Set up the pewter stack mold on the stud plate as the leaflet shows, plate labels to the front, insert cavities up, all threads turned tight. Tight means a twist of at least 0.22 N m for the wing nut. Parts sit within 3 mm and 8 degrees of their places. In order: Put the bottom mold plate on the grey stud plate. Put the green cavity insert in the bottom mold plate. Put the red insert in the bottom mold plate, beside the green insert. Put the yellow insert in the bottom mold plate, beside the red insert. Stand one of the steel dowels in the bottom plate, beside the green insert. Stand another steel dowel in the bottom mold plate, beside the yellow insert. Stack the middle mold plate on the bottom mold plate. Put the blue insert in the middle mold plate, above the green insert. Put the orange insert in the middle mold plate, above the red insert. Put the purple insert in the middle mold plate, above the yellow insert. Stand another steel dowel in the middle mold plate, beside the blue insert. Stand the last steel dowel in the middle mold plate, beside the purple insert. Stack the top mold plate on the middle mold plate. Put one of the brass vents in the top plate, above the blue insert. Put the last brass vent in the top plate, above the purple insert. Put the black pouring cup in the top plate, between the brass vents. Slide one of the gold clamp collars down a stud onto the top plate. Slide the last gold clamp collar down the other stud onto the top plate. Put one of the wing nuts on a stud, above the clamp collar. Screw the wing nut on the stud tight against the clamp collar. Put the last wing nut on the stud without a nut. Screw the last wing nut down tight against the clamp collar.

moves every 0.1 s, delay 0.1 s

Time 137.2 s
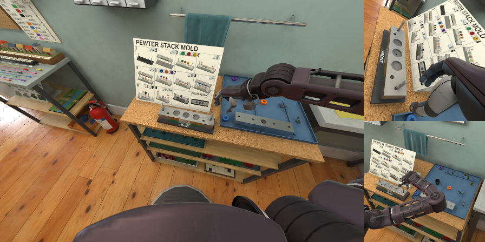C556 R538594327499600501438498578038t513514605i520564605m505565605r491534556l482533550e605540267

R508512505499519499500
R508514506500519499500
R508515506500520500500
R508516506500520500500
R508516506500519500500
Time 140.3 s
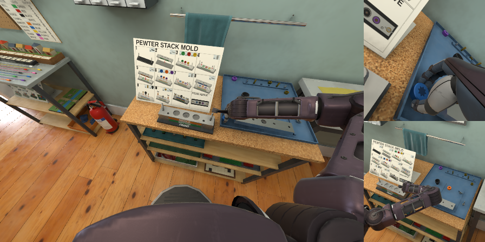C556 R552625336500600500536500593028t513518605i520559605m505559605r491534556l482533550e596551283

Rt501509498i499497499m500498499r500500499l500500499
Rt501517496i499493498m500495498r500500497l500500498
Rt501514497l501500498
Rl501500498
R499499500t501513497m499494498r500500498l501501498
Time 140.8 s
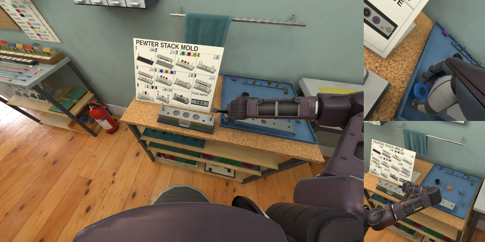C556 R552625336500600500536500593026t513520604i520558605m506558605r491534553l482533548e596551283

Ri499493499r500500498
Rt501514497r500500498l500500498
Rm500493498r500500498l500500498
Ri499492498r500500498
R499498499t501514496r500501498l500500498
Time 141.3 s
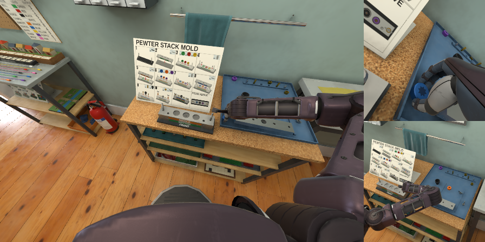C556 R552625336500600500536500593025t513520604i520559606m505558605r492534550l482534545e596551283

R499489499t501515496m500493497r500501498l500501498
R497478500i499492498
R490466500500498500500t501516496r500501499
R482457500500497500500i499491498r500501499e496479502
R474454500500497500500e491473507
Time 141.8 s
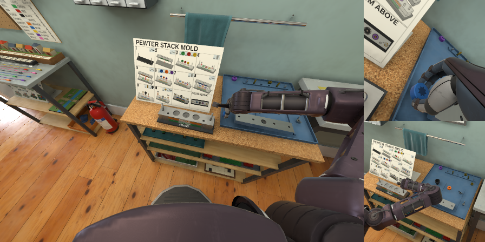C556 R549614337500600500535500594025t513520604i520558605m505558605r492535548l482535543e597548282

R468455500500496500500t501518495m500492497r500501499e484466511
R462460500500495500500e474459515
R458468501500495500500e468457516
R452482501500494500500e461467521
R448498501500493500500e458484525
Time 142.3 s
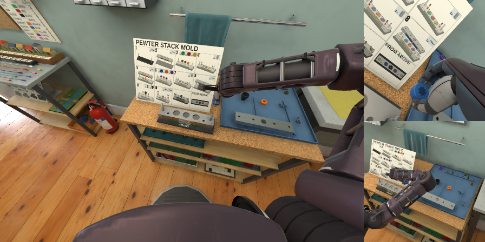C556 R531595337500600501527499596025t512520604i520558605m505558605r492536547l482535543e586530289

R446509501500493500500e457497528
R446516501500493500500e457506527
R447519500500493500500e456510525
R449520500500493501500e457513521
R455520500500494501500
